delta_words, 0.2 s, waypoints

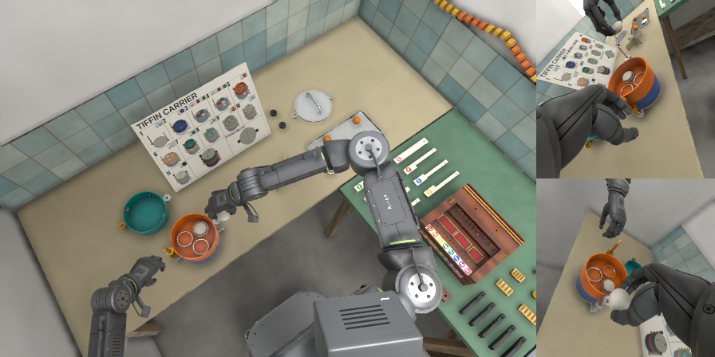R -134 1029 302, 0 100 0, -99 0 -12, 35, tips 13 15 104, 20 62 105, 5 62 105, -8 34 48, -18 34 44. L -328 1095 135, 0 100 0, -41 0 -91, 24, tips 13 -21 104, 18 -58 105, 3 -58 105, -10 -58 102, -23 -59 92. Base. Camera 2026, 0 93 37, 100 0 0

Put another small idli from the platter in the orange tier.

R left 53 down 8 near 43 ccw 7 close 15t501510498i499495499m500495499r500500501l500500500 L right 0 tipaway 0t501500500i500501500l500500500 B500500500
